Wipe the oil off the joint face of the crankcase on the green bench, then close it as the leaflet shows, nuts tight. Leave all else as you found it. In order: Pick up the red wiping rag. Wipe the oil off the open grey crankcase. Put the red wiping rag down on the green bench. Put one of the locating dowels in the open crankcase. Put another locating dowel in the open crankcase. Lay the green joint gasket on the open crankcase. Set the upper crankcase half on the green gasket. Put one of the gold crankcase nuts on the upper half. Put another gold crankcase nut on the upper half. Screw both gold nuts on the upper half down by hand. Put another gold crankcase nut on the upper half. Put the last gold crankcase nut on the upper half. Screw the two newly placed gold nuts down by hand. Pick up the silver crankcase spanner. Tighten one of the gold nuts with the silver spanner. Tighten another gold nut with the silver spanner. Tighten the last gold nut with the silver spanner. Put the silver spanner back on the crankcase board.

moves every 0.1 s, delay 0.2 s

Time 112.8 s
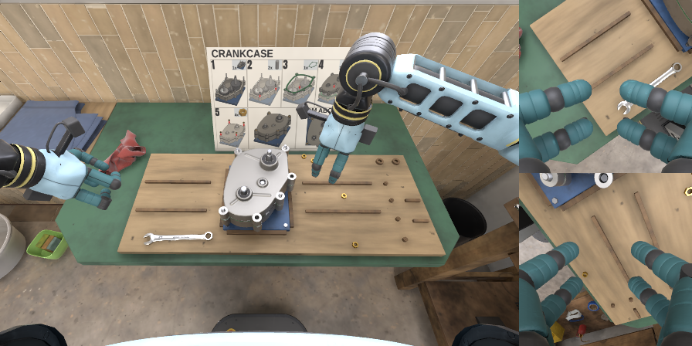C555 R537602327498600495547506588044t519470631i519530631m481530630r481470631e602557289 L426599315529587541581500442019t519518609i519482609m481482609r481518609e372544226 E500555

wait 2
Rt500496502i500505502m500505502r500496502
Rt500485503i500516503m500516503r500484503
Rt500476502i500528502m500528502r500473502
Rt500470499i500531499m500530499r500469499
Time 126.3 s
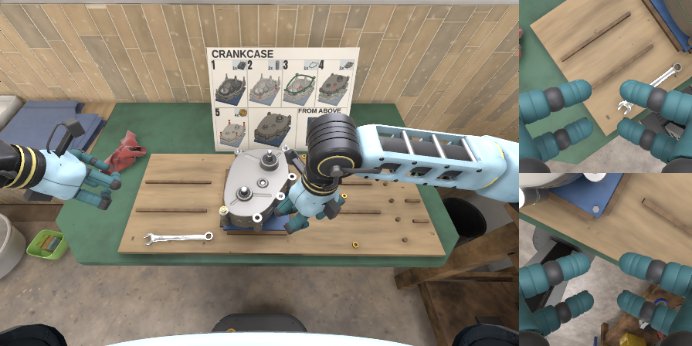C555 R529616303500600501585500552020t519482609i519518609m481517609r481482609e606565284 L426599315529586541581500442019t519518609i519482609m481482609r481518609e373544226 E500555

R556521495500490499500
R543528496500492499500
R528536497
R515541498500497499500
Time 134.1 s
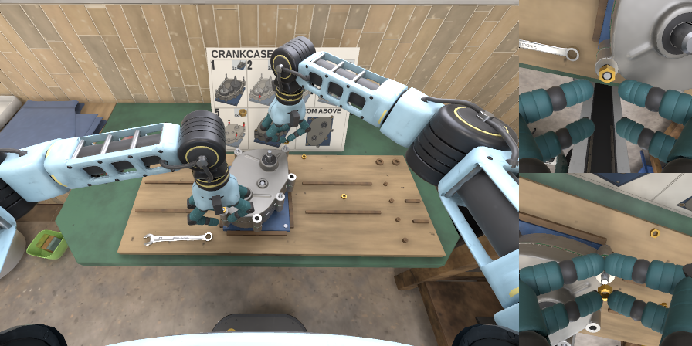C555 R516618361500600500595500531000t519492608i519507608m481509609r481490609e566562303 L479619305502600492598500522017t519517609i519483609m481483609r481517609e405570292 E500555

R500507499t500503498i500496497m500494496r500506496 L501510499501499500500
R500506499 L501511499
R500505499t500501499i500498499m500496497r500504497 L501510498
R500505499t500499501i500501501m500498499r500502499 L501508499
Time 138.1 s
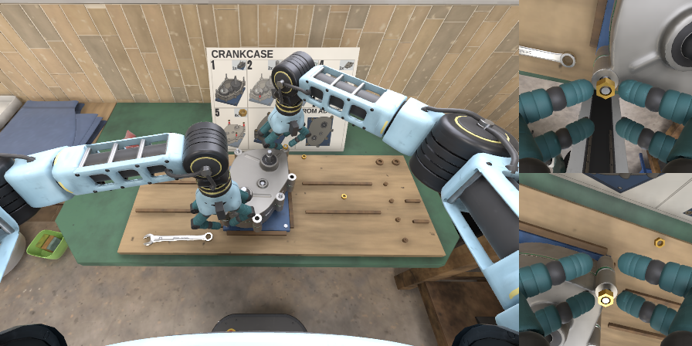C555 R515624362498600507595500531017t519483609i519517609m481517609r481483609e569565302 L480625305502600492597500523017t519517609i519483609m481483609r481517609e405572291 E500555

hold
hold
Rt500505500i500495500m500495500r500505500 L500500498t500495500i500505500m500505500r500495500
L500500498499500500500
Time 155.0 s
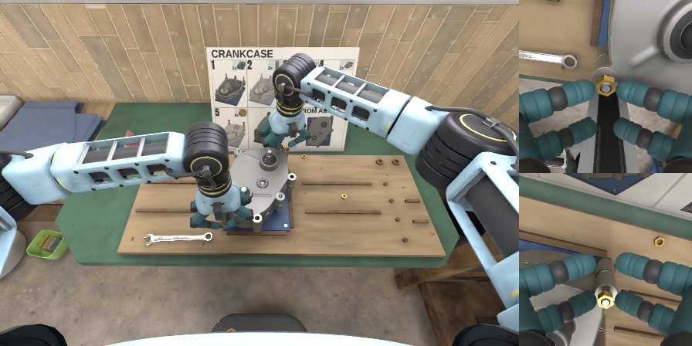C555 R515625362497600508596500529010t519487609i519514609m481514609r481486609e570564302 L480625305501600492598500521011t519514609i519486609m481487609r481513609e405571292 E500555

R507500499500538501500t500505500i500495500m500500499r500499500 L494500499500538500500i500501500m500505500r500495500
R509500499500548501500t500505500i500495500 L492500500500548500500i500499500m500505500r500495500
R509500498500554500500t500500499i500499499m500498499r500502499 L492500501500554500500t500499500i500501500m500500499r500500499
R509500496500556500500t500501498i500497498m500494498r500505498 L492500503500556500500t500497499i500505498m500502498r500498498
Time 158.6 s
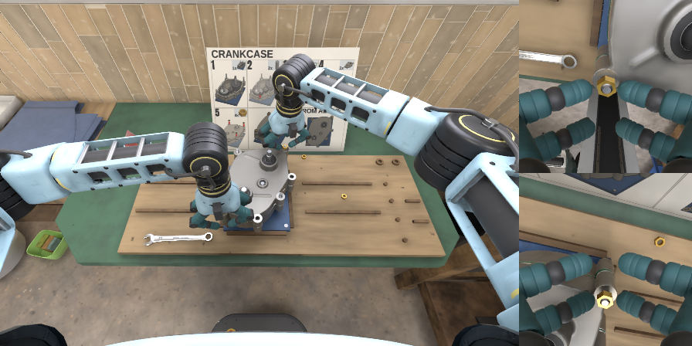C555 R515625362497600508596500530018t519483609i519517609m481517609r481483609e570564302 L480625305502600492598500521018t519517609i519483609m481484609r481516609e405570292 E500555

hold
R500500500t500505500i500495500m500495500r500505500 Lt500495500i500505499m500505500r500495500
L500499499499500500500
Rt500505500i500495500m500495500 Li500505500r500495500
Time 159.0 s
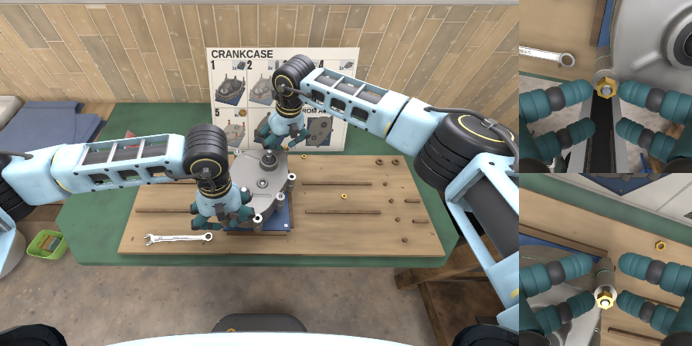C555 R515625362497600508595500531018t519483609i519517609m481517609r481483609e570564303 L480625305502600492598500522017t519516609i519483609m481484609r481516609e404570292 E500555

R501499499500503500500t500505500i500495500m500495500r500505500 L500500499499502500500t500495500i500505500m500505500r500495500
R503499499500514500500t500505500i500495500m500501500r500499500 L498500499500514500500t500501500i500500501m500505500r500495500
R505500500500528500500t500505500i500495500m500501500r500499500 L495501499500528500500t500501500i500499500r500495500
R507501500500545500500t500505500i500495500 L492500500500545500500m500505500r500495500
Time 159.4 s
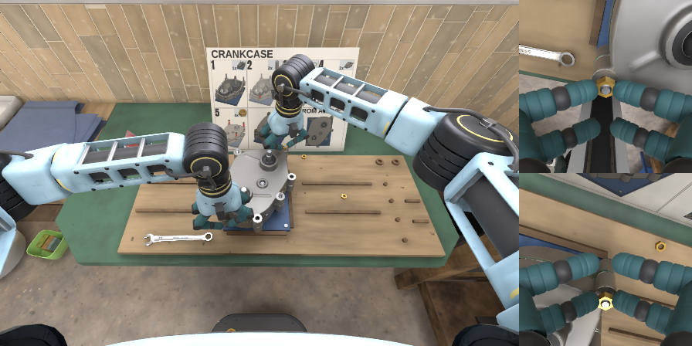C555 R515625362497600508596500529005t519490609i519511609m481512609r481488609e570564303 L480625305502600491598500521007t519511609i519488609m481489609r481511609e405570292 E500555

R509500499500557500500t500504500i500495500 L491500501500557500500t500499500i500501499m500499500r500500499
R510500496500564500500t500501499i500498499m500496499r500504499 L490500503500564500500t500497499i500505498m500502498r500498498
R510500494500567500500t500503497i500496496m500493497r500507497 L490500504500566500500t500496500i500505500m500503500r500497500
R509500492500568500500t500504495i500494494m500490495r500509495 L492500506500567500500t500495500i500505500
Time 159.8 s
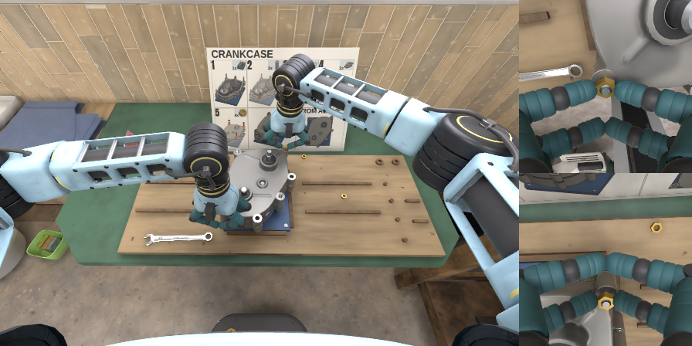C555 R518625362502600508595500468000t519494610i519506610m481513609r481486609e570565302 L477625305496600492591500459009t519513609i519487609m481492609r481507609e404568293 E500555

R508500490500568500500t500504497m500492496e498508499 L493500507500567500500t500499499i500501499m500501499r500499499
R505500489500568500500t500502498i500496497r500505497e497508499 L495500509500568500500t500498498i500504497m500504497r500496497
R503502489500566499500t500500499i500499499m500496498r500503499e496510498 L497501510500566500500t500495497i500508495m500508494r500492494
R501502490499559499500t500498500i500502500m500499500r500500501 L499500509500559500500
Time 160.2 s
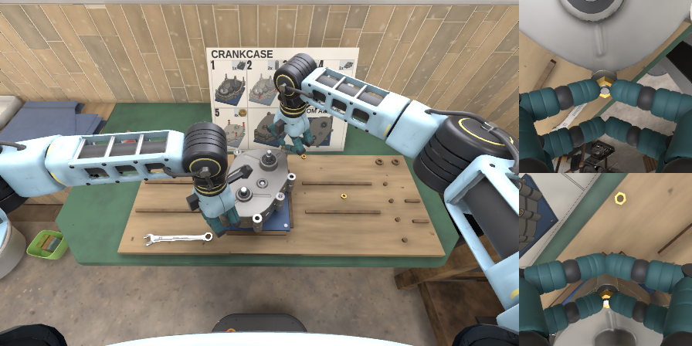C555 R521625360506600505551501414000t519495608i519505607m481510608r481491607e570567302 L474625308492600497544500410005t519510609i519489609m481494609r481506609e404565294 E500555

R500502491499548499500t500498500i500502500 L500500507500548500500t500497499i500506497m500505497r500495497
R499502494499530500500t500496500i500504500m500501500r500498501 L501500505500530500500t500499499i500502499m500501499r500498499
R500501497500515500500t500491501i500509502m500504501r500495502 L501500502500515500500t500503500i500498500m500496500r500504500
R500501498t500489501i500512502m500506501r500493502 Lt500505500i500495500m500494500r500506500
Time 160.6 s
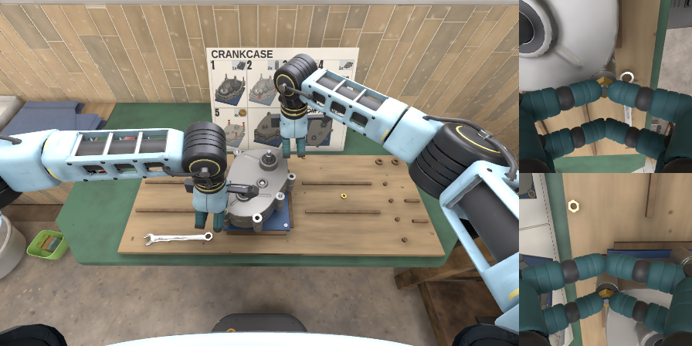C555 R521625357508600499487500401000t519493608i519507607m481511608r481490607e570569302 L474625311492600502479500402002t519508608i519490609m481495608r481504609e404562294 E500555

Rt500491501i500509501m500506501r500493502 Lt500506500i500494500m500493500r500507500
Rt500496500 Lt500508501i500493500m500491500r500509500
Rt500499500r500498501 Li500495500
Lt500501501i500499500
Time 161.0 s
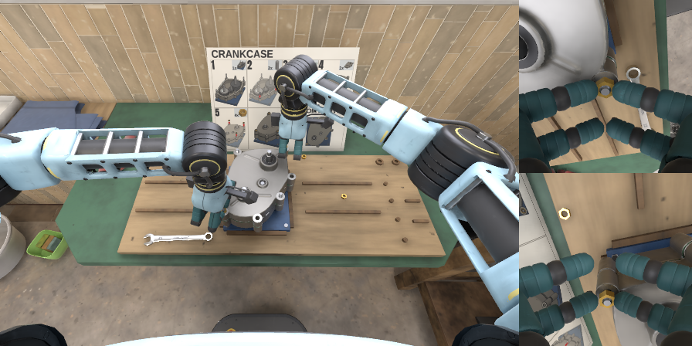C555 R521625356507600499479500402019t519482609i519517609m481516609r481484609e570569301 L474625311492600502471500404013t519514608i519485609m481489608r481511609e404562294 E500555

R500499499500497500500i500499500 L500499498500498500500
R501497501500486500500t500501500m500499500 L500497497500486500500
R501494504500472500500 L499494494500472500500
R500494506500455500500t500501500i500499500 L500494491500455500500
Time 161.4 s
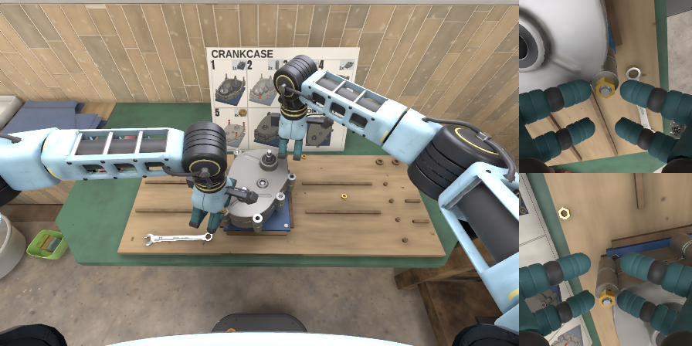C555 R521625356508600499481500402020t519482609i519518609m481517609r481483609e570569301 L474625311492600502473500404018t519517609i519483609m481483608r481516609e404562294 E500555

R498496508501443500500 L501496489500443500500
R496498509501436500500 L503499489500436501500
R495499508501433500500 L505500489500433501500
R493499507501433500500 L507500490500432500500e502507499
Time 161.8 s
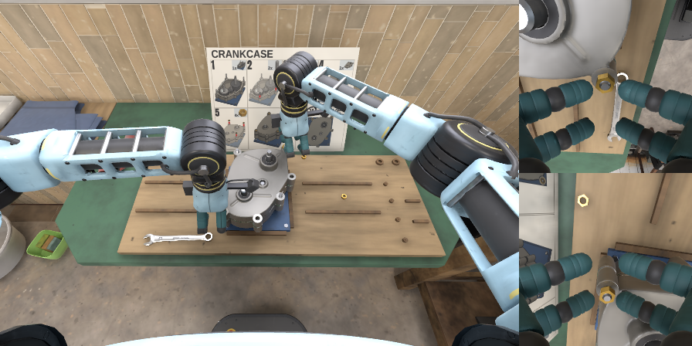C555 R521624359507600503542500409018t519483609i519517609m481516609r481483609e570566302 L474623308492600497535500406017t519517609i519483609m481483608r481516609e404564293 E500555

R492499505501432500500m500501500 L509500491500432500500
R491499503501432500500 L510500493500432500500
R490500502501434500500 L510500495500434500500
R491502500500442500500 L510503498500442500500
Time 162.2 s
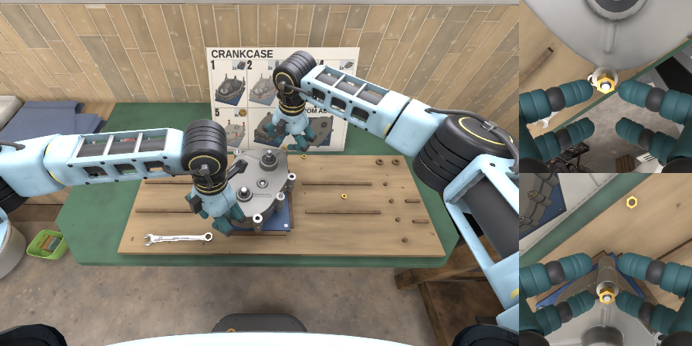C555 R518623362503600508591500458018t519483609i519517609m481517609r481483609e570564302 L476623305496600493587500451017t519517609i519483609m481483608r481516609e404567293 E500555

R493505499500452500500t500505500i500495500m500495500r500505499 L508506499500452500500t500495500i500505500m500504500r500495500
R496505498500470500500 L505505499500470500500
Rt500505500r500505500 Lt500495500m500504500r500495500
Rt500505500i500495500m500495500r500505500 Lt500501500i500505500m500504500r500495500
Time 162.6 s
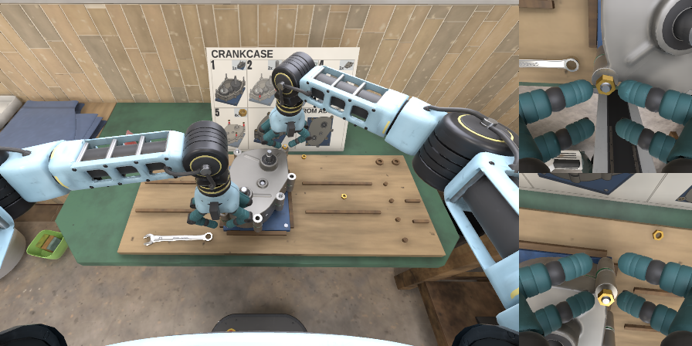C555 R515625362498600508597500524014t519485609i519515609m481515609r481485609e570564302 L480625305501600491599500515013t519515609i519485609m481484608r481515609e405570292 E500555

R501500499500502501500t500505500i500495500m500498500r500505500 L500501499500502500500t500501500i500505500m500504501r500495500
R503500500500514501500t500505500m500501500r500499500 L498501499500514500500m500504501r500495500
R505501500500528500500t500505500i500495500r500499500 L496501499500528500500i500505500m500504500r500495500
R508502500500545500500t500504500i500495500 L493501500500545500500i500505500m500505500r500496500
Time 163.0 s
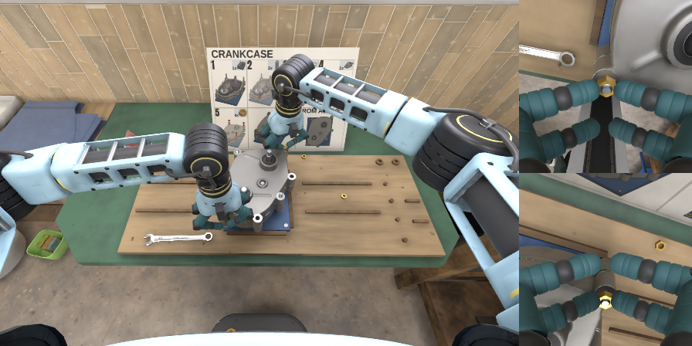C555 R515625362497600508596500529002t519491609i519510609m481512609r481489609e570564303 L480625305502600492598500521009t519514609i519489609m481489609r481509609e405570292 E500555

R510501499500557500500t500500499i500499499m500497499r500503499 L491501501500557500500i500501500m500505500
R511500497500564500500t500502498i500496497m500493498r500507497 L491501503500565500500t500498499i500502499m500502499r500498499
R511500494500567500500t500504496i500494495m500491496r500509495 L492501504500567500500t500496498i500505497m500504496r500496496
R510501492500568500500 L493501506500568500500t500494497i500508495m500506494r500493494
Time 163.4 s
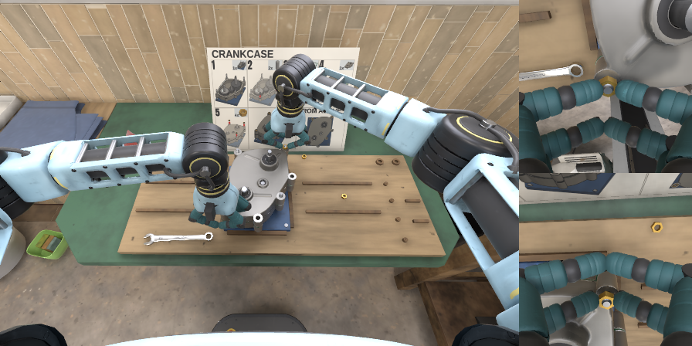C555 R518625362501600508597501477000t519493609i519507609m481513609r481488609e570565303 L477625305498600492595500469008t519514609i519490609m481493610r481506610e404568293 E500555

R508502491500568500500r500506497 L494501508500568501500
R506503489500567499500t500501499i500498498m500496498r500504499 L496501509500568501500
R504502489500566499500t500498500i500502500m500498500r500501501 L498500509500566501500i500507496r500495497
R502502489499559499500e495510498 L500500508500559500500
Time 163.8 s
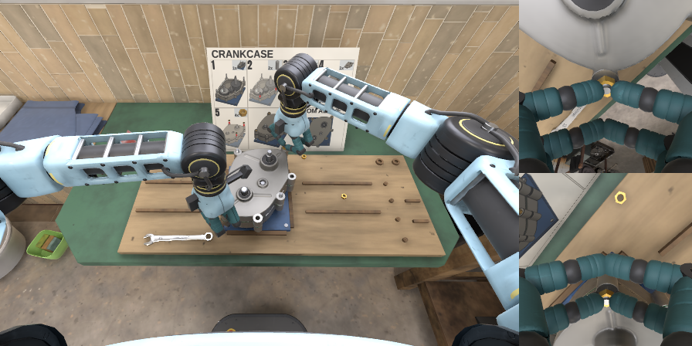C555 R521625360506600505551501414000t519495608i519505607m481511608r481491607e571566302 L474625308493600497544500410004t519511607i519491608m481494608r481504608e404565294 E500555

R501501491499548500500t500498500i500502500 L501500506500548500500t500499500i500505497m500502498r500498498
R500501493499530500500t500496501i500504501m500500501r500499501 L501500503500531500500t500500501i500501499m500499499r500502499
Rt500491501i500509501m500504501r500495501 Lt500501500i500498500m500497500r500504500
Rt500489501i500511501m500505501r500493501 Lt500504500i500497500m500495500r500505500
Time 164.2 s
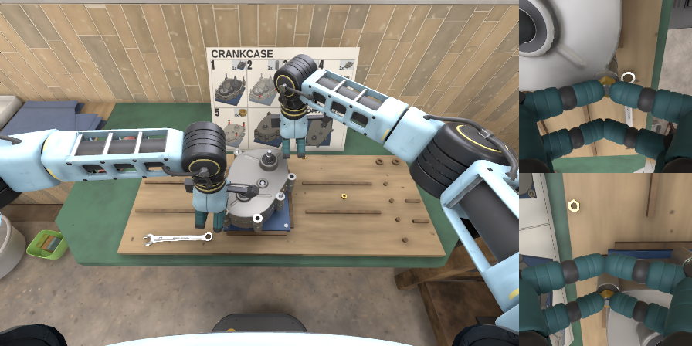C555 R522625357507600499487500401000t519493608i519507607m481511608r481491608e570569301 L474625311492600502479500402003t519510607i519491609m481494608r481504608e404562294 E500555

R500501499500501499500i500509501m500506501r500493501 Lt500508501i500493500m500492501r500510501
R500500499m500503501 Lt500504501i500493500m500492501r500509501
Rt500499500i500502500 Lt500502501i500496500r500507501
Lt500500501r500504501
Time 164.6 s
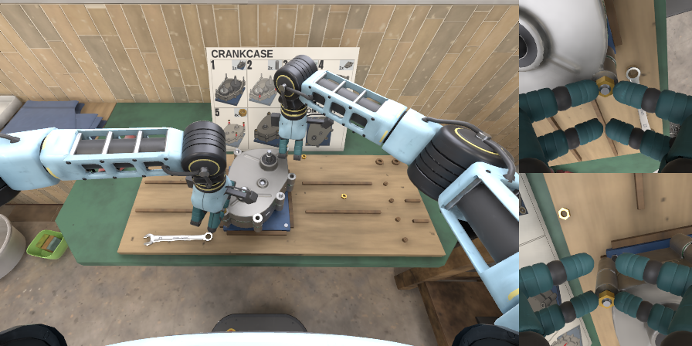C555 R521625356508600498479500402019t519482609i519517609m481516608r481485609e570569301 L474625311492600502471500404014t519516608i519486609m481488608r481511608e404562294 E500555

R500500499500498500500i500499500 L500499499500498500500i500500501
R501497501500486500500t500501500 L500497497500487500500
R501494504500472500500 L500494495500472501500
R500494507500455500500t500501500 L500494492500455501500
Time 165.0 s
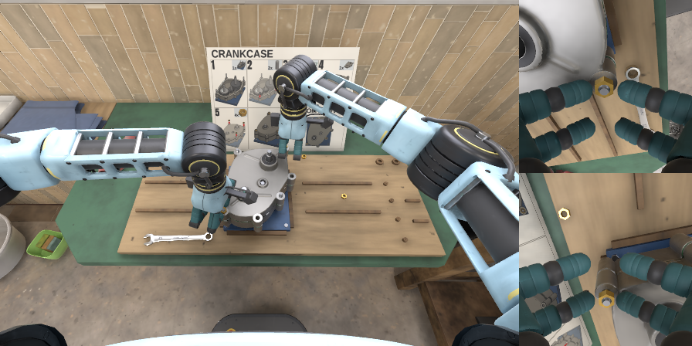C555 R521625356508600499481500402020t519482609i519518609m481517609r481483609e570569301 L474625311492600502473500404017t519516609i519483609m481484609r481516609e404562294 E500555

R498496508501443500500 L502496489500443500500e502503500
R497498508501436500500 L503499488500436500500
R495499508501433500500 L505499489500433500500
R493499507500432500500 L507499490500432500500
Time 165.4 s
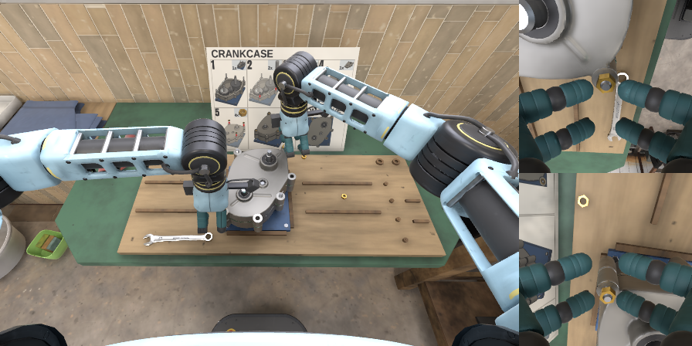C555 R521624359508600503533500406018t519483609i519517609m481517609r481483609e570566302 L474623308492600498525500403017t519516609i519483609m481483609r481516609e404563294 E500555

R491499506500432500500 L508500491500432500500
R490499503501432500500 L510500494500433500500
R490500502501434500500 L510501495500434500500
R491502500501442501500 L510503497500441500500
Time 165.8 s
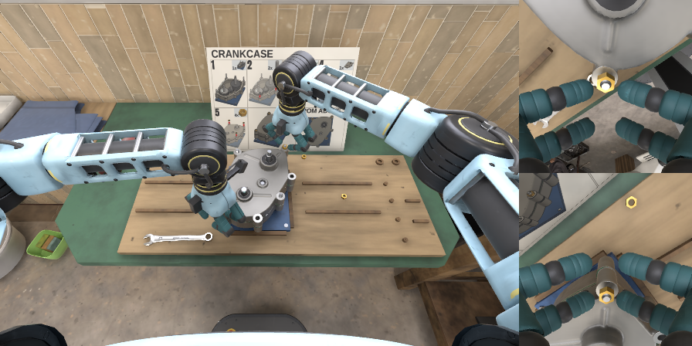C555 R518624362503600507591500458018t519483609i519517609m481517609r481483609e570564302 L476623305496600493587500451017t519516609i519483609m481483609r481516609e404567293 E500555

R493505499500452501500 L508506498500452500500
R496505498500470500500 L505505499500470500500
R498503498500485500500
hold
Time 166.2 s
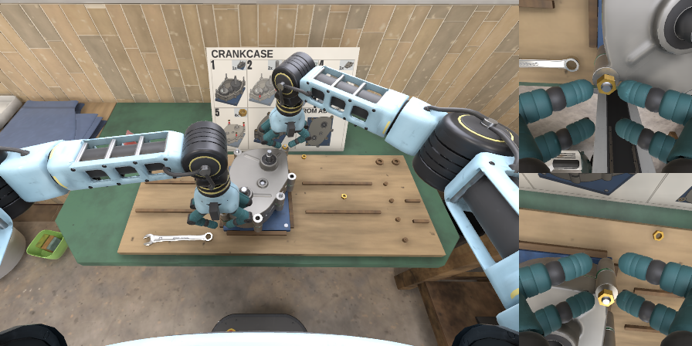C555 R515625362498600508597500524018t519483609i519517609m481517609r481483609e570564302 L480625305502600492599500515017t519516609i519483609m481483609r481516609e404570292 E500555

L500501499500499500500
hold
hold
hold
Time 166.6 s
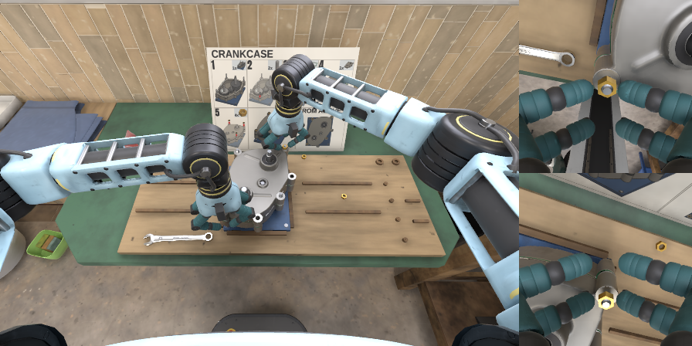C555 R515625362497600508595500531018t519483609i519517609m481517609r481483608e570564303 L480625305502600492597500523017t519516608i519483609m481483609r481516609e404570292 E500555

Lt500501501
Rt500505500i500495500m500495499r500504500 Lt500496501i500505500m500504501r500495500
L500500500
Rt500505500i500495500m500495500r500504501 L501500500500501501500t500495500i500505500m500505500r500495500
R501500499501501500500t500505500i500495500m500495500r500504501 Lt500495500i500505500m500505500r500495500
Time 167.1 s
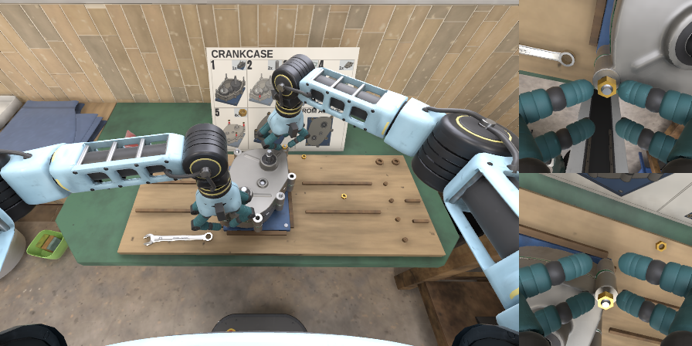C555 R515625362497600508595500531014t519485609i519515609m481515609r481484608e569564303 L480625305502600492597499523013t519515609i519485609m481485609r481515609e404570292 E500555

R501500499501502500500t500505500i500495500m500501500r500504501 L500501499500502501500t500495500i500501500m500505500r500495500
R502500500501513500500t500505500i500495500m500501499r500505500 L498501499500512500500t500495500m500505500r500495500
R505501500500526500500t500505500i500495500m500501499r500505500 L495502499499526500500t500495500m500505500r500495500
R508501500500543500500t500504500i500495500r500505500 L492502500499543500500t500495500i500501499m500505500r500496500
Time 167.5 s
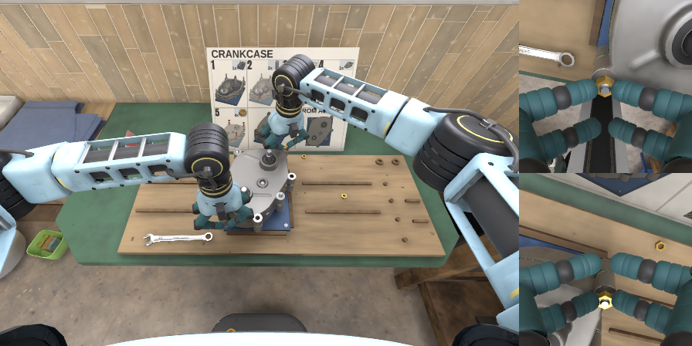C555 R515625362497600509596500527001t519492609i519509609m481514609r481488609e570564303 L480625305501600492598500519007t519510609i519487610m481491609r481508609e405570293 E500555

R511501499500556500500r500505500 L489502501499556500500t500497500
R511501498500564500500r500505500 L488503503499564500500t500499499i500504498m500503498r500497498
R512502496500567500500m500499499 L488504504499567501500t500497498i500509496m500506495r500493495
R510502494500568500500t500503498i500497497m500498499r500502498 L490503507499568501500r500494495
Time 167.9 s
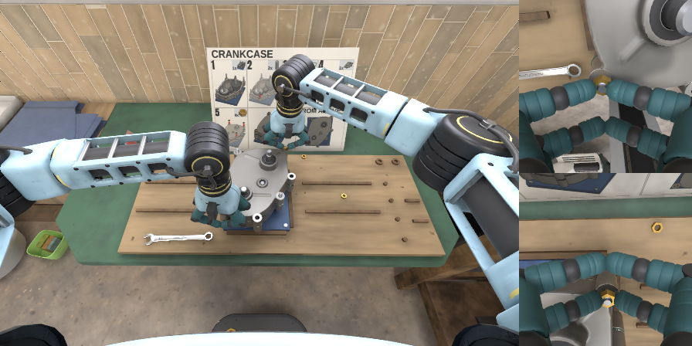C555 R517625362501600508598500479000t519493611i519508611m481515610r481489610e570565303 L478624306497600493596500471007t519508609i519485610m481493611r481507611e405567294 E500555

R509502492500568500500t500504497i500495496m500495497r500504496 L493502508499568501500t500496499m500505496
R508502490500567500500t500506495i500491493m500491495r500507494 L495504510499568500500r500494495
R505502489500566500500t500506495e499510497 L497504510499567500500i500505498
R503500489500559500500t500502498i500495496m500496498r500504498 L499503510499560501500t500497498i500505498m500505496r500495496
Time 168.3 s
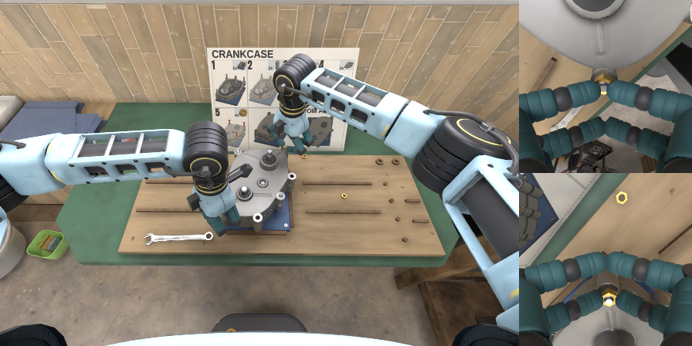C555 R521625360507600504544501410000t519496609i519506609m481513608r481492608e570566302 L474624308492600497536501407002t519507608i519489607m481495608r481505608e404564294 E500555

R501500490500549500500t500500499i500498498m500498500r500502500 L501503508499550501500t500497498m500504497r500496497
R500500493500532500500t500497500i500502499m500499500r500500499 L501503505500532501500t500499499i500502499m500502499r500498499
Rt500491500i500508500m500502501r500496500 L501503502500516501500t500501500i500499500m500499500r500501500
R500501498t500487500i500512500m500503501r500493500 Lt500503500i500497500m500498499r500502499
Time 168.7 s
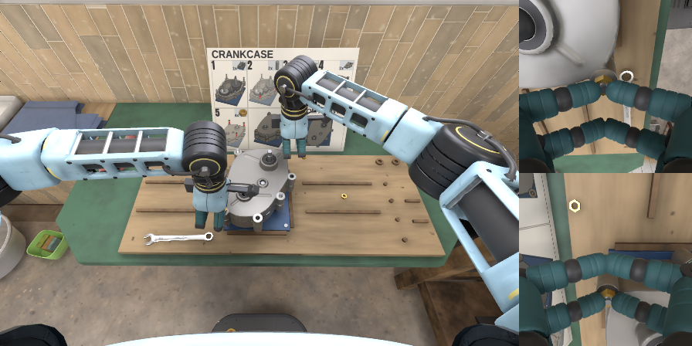C555 R522625357508600500488501401000t519495609i519506609m481513608r481491608e571569302 L474625311492600502479500402003t519508608i519489607m481494609r481505608e404562294 E500555

Rm500504501r500493501 L501503500500501501500t500505501i500495501m500496499r500504499
Rr500494501 L501502500t500509502i500491502m500491500r500509500
Rt500498500r500497501 Lt500506501i500494502r500509500
Ri500501500m500501501r500499500 Li500499502r500507501
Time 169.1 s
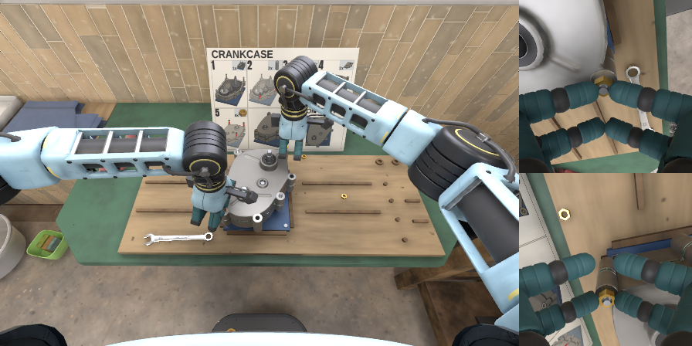C555 R522625356508600499479501402020t519482609i519517609m481516608r481484609e570569301 L474625312492600502471500404012t519513608i519485607m481490609r481510608e404562294 E500555

R500500499500499500500t500501500 L500499499500499500500t500501500
R500497501500488500500i500499500 L500497496500488500500m500498500
R501494503500474499500 L500494494500474500500
R500494506500456499500t500501500 L500494492500456500500
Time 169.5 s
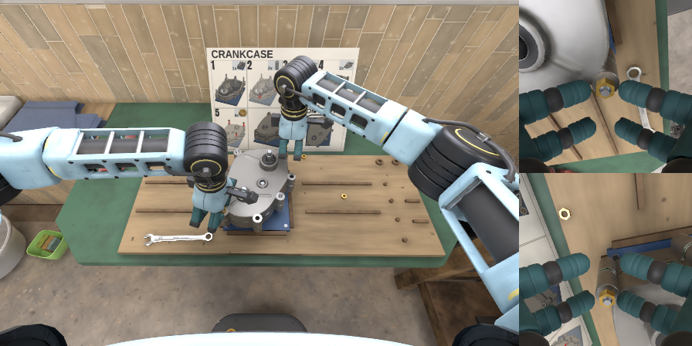C555 R522625356507600499480501402020t519482609i519518609m481517609r481483609e570569301 L474625312492600502472500404018t519517609i519483609m481484609r481516609e404562294 E500555

R498496508500444500500i500499500 L501496490500444500500e499503499
R496498509500436500500 L503499488500436500500
R495499508501434500500 L505500488501433501500
R493499507501433500500 L507500490500433501500
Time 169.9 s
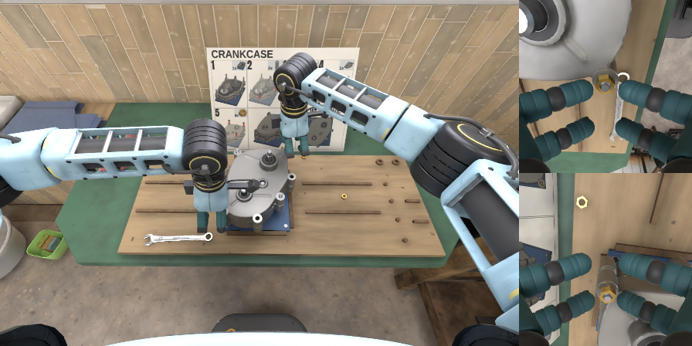C555 R521624359508600503531500405018t519483609i519517609m481517609r481483609e570567302 L474624309492600498523500403017t519517609i519483609m481483609r481516609e404563294 E500555

R492499506501432500500 L508500491500433500500
R491499504501432500500 L509500493500432500500
R490500502501433500500 L510500495501433500500
R491502500501441500500 L510503497501440500500
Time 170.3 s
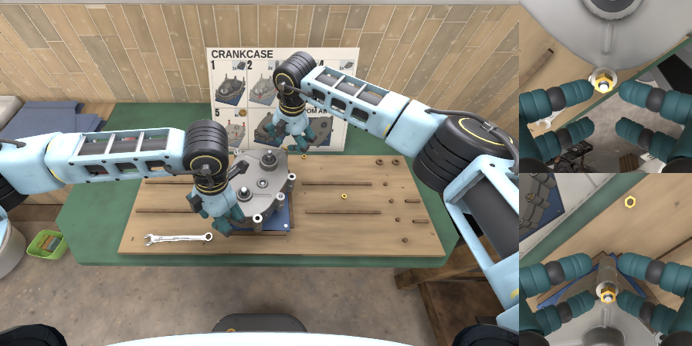C555 R519624362504600508590500456018t519483609i519517609m481517609r481483609e570565302 L476624306495600492586500448017t519517609i519483609m481483609r481516609e404566293 E500555

R492505499500451500500t500504500i500495500m500495500r500505500 L509506498500451500500t500496501i500505500m500505500r500495500
R496505498500468500500t500505500 L506506499500468500500
R498503498i500495500m500495500r500505500 Lt500495500i500505500m500505500r500495500
Rt500505500i500495500m500495500r500505500 Lt500495500m500505500r500495500
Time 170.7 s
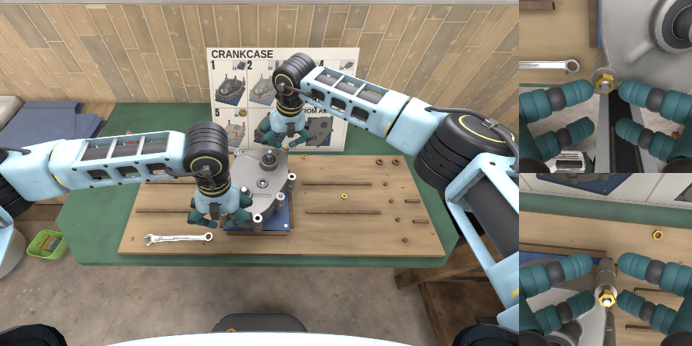C555 R515625362498600509598500522014t519485609i519515609m481515609r481485609e570564302 L480625305501600491599500514014t519515609i519485609m481485609r481515609e405570292 E500555

R501501499500501500500t500505500i500495500m500495500r500503500 L500501499500501500500t500495500i500499500m500505500r500495500
R503501500500513500500t500505500i500495500m500495499r500499500 L498501499500513500500t500495500i500499500m500505500r500495500
R505502501500527500500t500505500i500495500m500499499r500499500 L495502499500527500500t500495500m500505500r500495500
R507502500500544500500t500501500i500499500m500499499r500501500 L491502500499544500500t500495500m500505500r500496500
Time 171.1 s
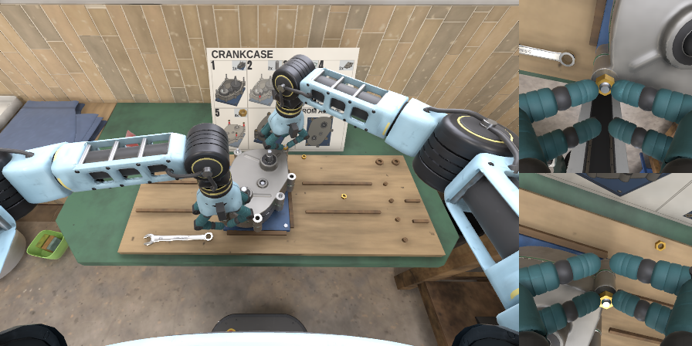C555 R515625362497600508596500530002t519491609i519509609m481512610r481488609e570564303 L480625305502600492598500521008t519510609i519486609m481490609r481509609e405570293 E500555

R508501499500556500500t500501499i500498498m500496498r500505498 L489502501499556500500t500500499m500501499r500499499
R509501497500564500500t500502498i500495496m500493497r500508497 L488502503499564500500t500498499i500505498m500504497r500496497
R510501495500567500500t500504497i500493495m500491495r500509495 L488503505499567500500t500496498i500508496m500506495r500493495
R509501493501568500500 L490501507499567500500t500495498i500508496m500507495r500493495
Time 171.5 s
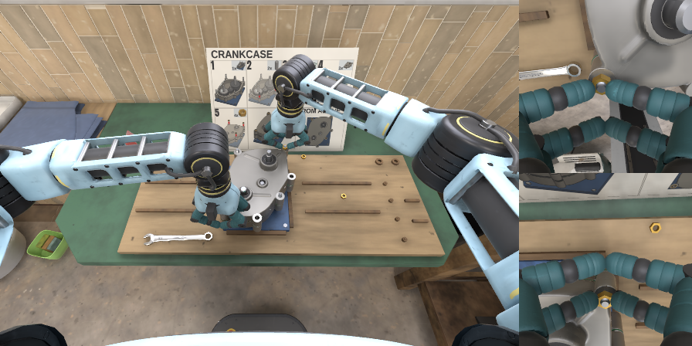C555 R518625362501600508598500479000t519493609i519507609m481511609r481488609e570565303 L477625305497600492596500470007t519508608i519485609m481493610r481507610e404567293 E500555

R507501491500568500500m500493497r500506497 L492501508500567500500
R505502490500567500500t500499500i500501501m500498500r500502500 L495501510500567500500e502488504
R503502489500566500500t500498500i500503501e496510499 L496501511500567500500i500506497
R501502490500559500500 L498501510500560501500r500494496
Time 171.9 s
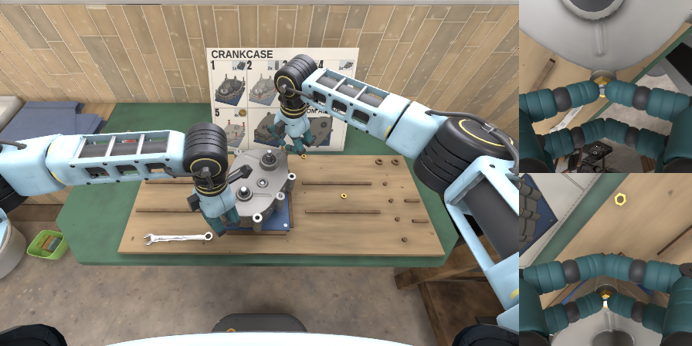C555 R521625360506600504544501410000t519494608i519504607m481509607r481490608e571566303 L474625308492600497536500407002t519507608i519488608m481495608r481505608e404564294 E500555

R500503492499550499500 L500501509499550501500t500497498i500505497m500505496r500495496
R499502495499532499500t500498500i500503500m500500501r500499500 L501501506499532501500t500498499i500502499m500502498r500498498
R499502497499517499500t500493501i500507501m500504501r500496501 Lt500500499i500499500m500499500r500501500
Rt500491501i500510501m500507501r500493501 L501502501500505500500t500502500i500497501m500497500r500503500
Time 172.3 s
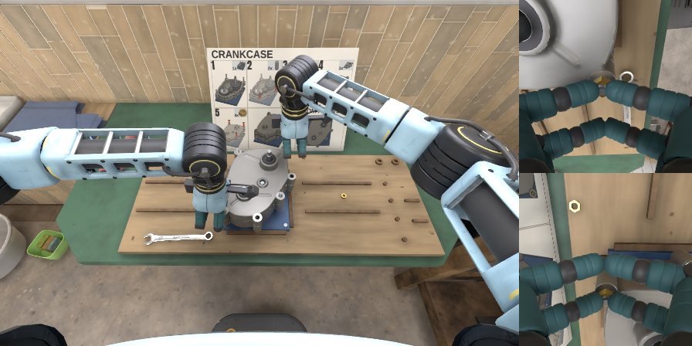C555 R522625357507600500488501401000t519492608i519507608m481510607r481490608e570569302 L474625312491600502479500402004t519508609i519488607m481494609r481505609e404561295 E500555

Rt500492501m500507502 Lt500504500i500495501m500496500r500504500
Rm500506502r500494501 Lt500509500i500491501m500491499r500510499
Rr500498501 Li500492501m500492500r500509500
Lt500505501i500497501
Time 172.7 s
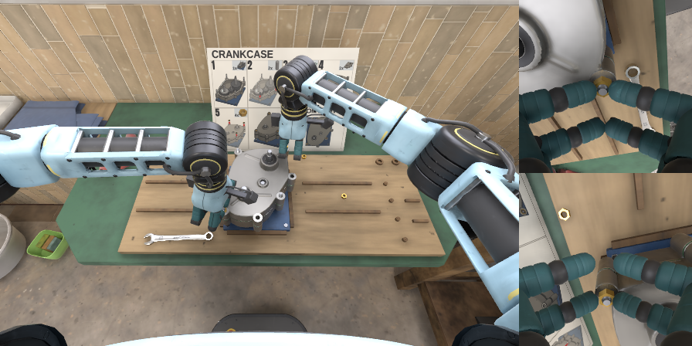C555 R522625356508600499479500402017t519483609i519516609m481515608r481485609e570569302 L474625312492600502470500405011t519511608i519484608m481491609r481509609e404561295 E500555

R500500499500498500500t500501500m500501501 L500499498500498500500i500501501
R501498501500487500500m500500501 L500497496500487500500i500504501
R501495504500474500500 L500495494500473500500t500499500i500504501m500499500
R500495506500457500500 L500494492500456500500i500502501
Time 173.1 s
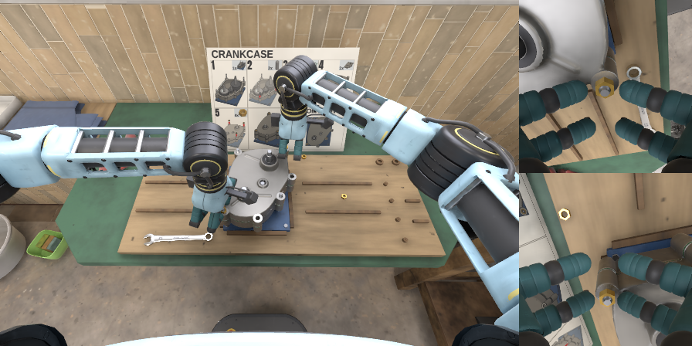C555 R522625356508600499480500402019t519482609i519517609m481518609r481483609e570569301 L474625311492600502472500404021t519517609i519480608m481484609r481517609e404561294 E500555

R498496508501444500500m500499500 L501496490500444500500
R497497508501436500500 L503498489500436501500
R495498508501433499500 L505499489500434501500
R493499507501432499500 L507500489500433501500
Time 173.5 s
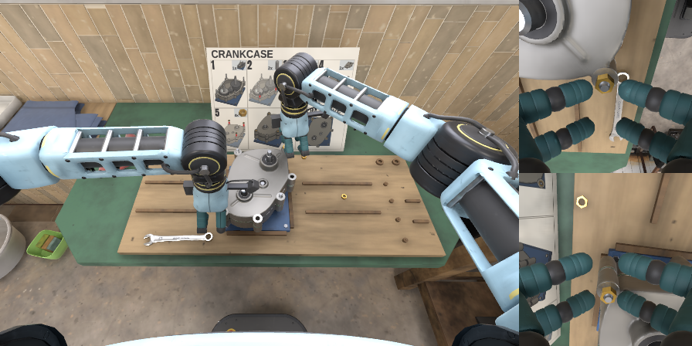C555 R521624359507600503531500405018t519483609i519517609m481517609r481483609e570567302 L474624309492600498523500403017t519517609i519483609m481483609r481517609e404563294 E500555

R491499506501432500500 L508500491501432500500
R490500504500432500500 L509500493501432500500
R490500502500434500500 L510500495501433500500
R491502500500441500500 L510503497500441500500
